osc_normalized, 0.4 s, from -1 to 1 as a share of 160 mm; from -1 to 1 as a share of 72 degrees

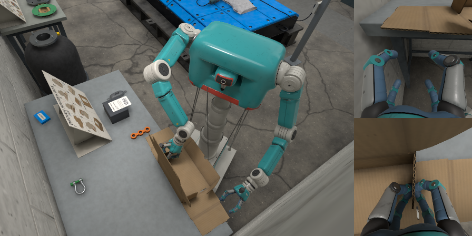R 493 -82 879, 32 -23 -92, -94 -22 -28, 0, tips 0 -6 121, 10 0 115, 0 7 122, -9 0 117. L 526 288 790, 82 -36 -44, 0 -77 64, 84, tips 0 49 123, 48 0 123, 0 -48 123, -48 0 123. Base. Camera 965 198 1953, -53 -28 -80, -52 85 5

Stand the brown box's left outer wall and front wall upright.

[0.000, 0.000, 0.000, 0.000, 0.000, 0.000, 1.00, 0.000, 0.000, 0.000, 0.000, 0.000, 0.000, 0.000, 0.000, 0.000, 0.000, 0.000, 0.000, 0.189, -0.104, 0.015, -0.012, -0.018, 0.000, -0.46, 0.000, 0.016, 0.000, 0.015, 0.000, 0.000, 0.000, -0.015, 0.000, -0.020, 0.000, 0.000, 0.000, 0.000, 0.000]
